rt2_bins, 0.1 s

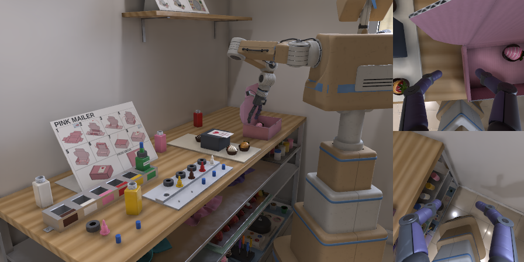R 411 -175 155, 50 -3 -87, -30 -94 -14, 67, tips 0 -42 146, 0 41 147. L 336 355 119, 22 20 -95, 72 -69 2, 64, tips 0 41 146, 0 -40 146. Base. Camera -1223 875 578, 94 -12 -31, -14 -99 -1

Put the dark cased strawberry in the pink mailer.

0 128 128 128 128 128 128 120 128 128 128 128 128 128 120 144 128 127 130 134 124 128 128 128 128 128 128 128 128 128
